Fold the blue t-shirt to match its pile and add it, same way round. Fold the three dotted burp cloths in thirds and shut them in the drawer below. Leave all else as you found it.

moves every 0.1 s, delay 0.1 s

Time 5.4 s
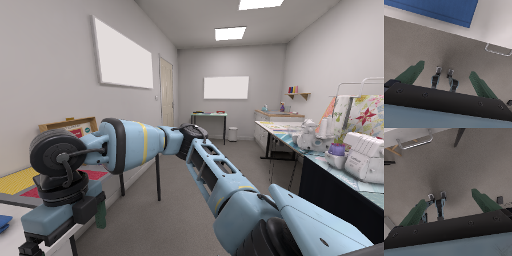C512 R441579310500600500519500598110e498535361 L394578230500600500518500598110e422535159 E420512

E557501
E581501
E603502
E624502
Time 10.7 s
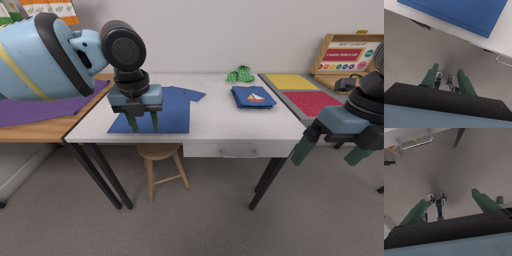C540 R571567299500600500600500498110e631524251 L462569329497599512599502513046e397524284 E500540

L452504495507491502500
L452505495507491502500
L452505495507492502500
L453505494507492502500e466505470
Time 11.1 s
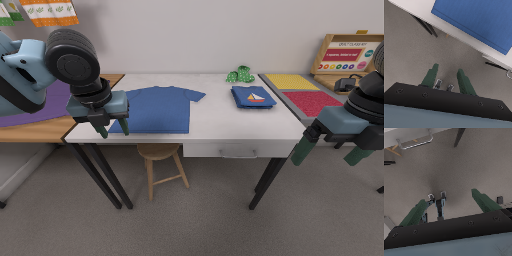C540 R571567299500600500600500498110e631524251 L441571327492597523597502526046e380527273 E500540

L454505495507492502500e470504470
L456504495507492502500
L462503496506493501500
L470503497504494501500
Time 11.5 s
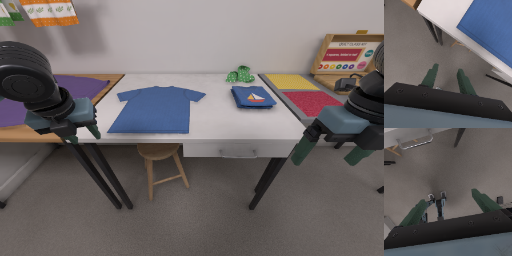C540 R571567299500600500600500498110e631524252 L422573326487594532593500537046e368530260 E500540

L479502498503496501500
L488501498502498501500
L495500499
hold
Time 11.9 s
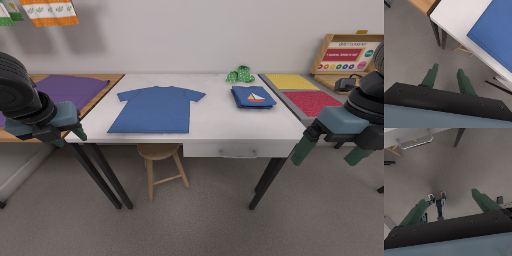C540 R571567299500600500600500498110e631524252 L415573325485593534591500541046e365532256 E500540

hold
hold
B501502499
B503505497
B506508495
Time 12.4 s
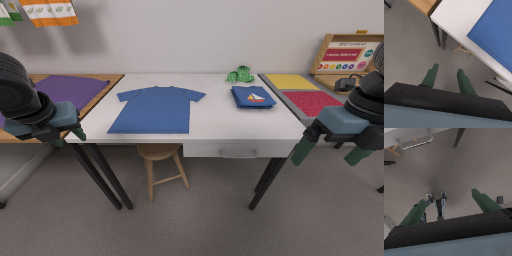C540 R571567299500600500600500498110e631524252 L415573325485593534591500541046e365532256 E500540

L499501501 B508511493
B510514491
B513517489
B515520488
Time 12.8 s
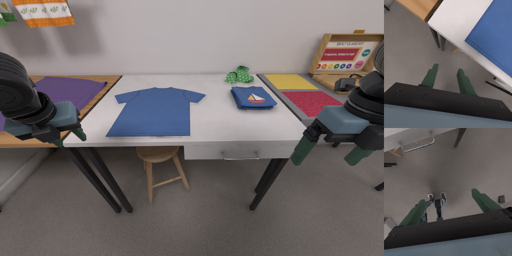C540 R571567299500600500600500498110e631524252 L415573325485593534591500541046e365532257 E500540

B516522486
B518525484
B520528483
B522530482
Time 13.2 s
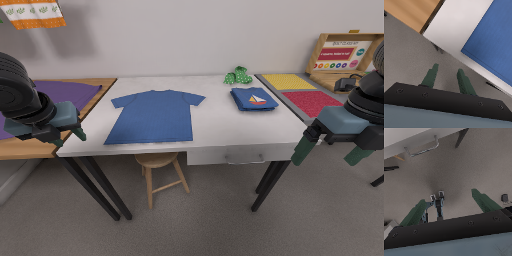C540 R571567299500600500600500498110e631524252 L415573325485593534591500541046e365532256 E500540

B524531481
B525533479
B525534478
B526535477
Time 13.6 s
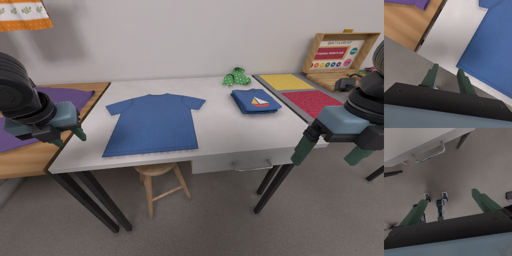C540 R571567299500600500600500498110e631524251 L415573325485593534591500541046e365532256 E500540

B527537477
B528538477
B529538476
B529538476
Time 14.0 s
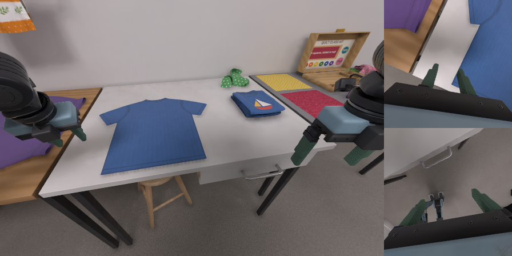C540 R571567299500600500600500498110e633524251 L415573325485593534591500541046e367532254 E500540

B528538476
B528537476
B527536477
B527536478
